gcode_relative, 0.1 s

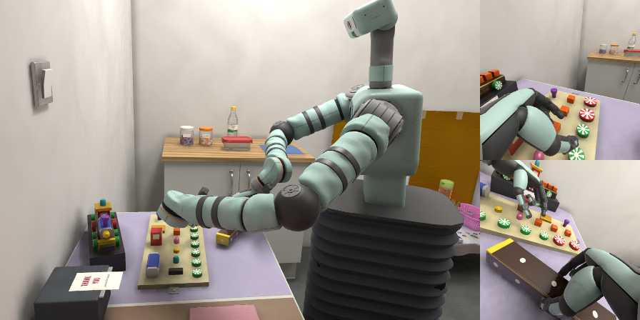R 399 153 32, 3 26 -97, 99 -12 0, 24, tips 13 13 105, 13 61 105, 6 38 53. L 519 261 58, -23 -67 -71, -93 36 -3, 20, tips 13 -17 104, 13 -62 105, 5 -37 63. Base. Camera 145 1145 517, 24 -93 -27, -96 -26 5

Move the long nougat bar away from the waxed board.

T1 G91 G1 X-0.4 Y0.8 Z-2.6 A0.0 B0.0 C0.0 S8.5
T2 G91 G1 X0.0 Y0.0 Z0.0 A0.0 B0.0 C0.0 S20.2
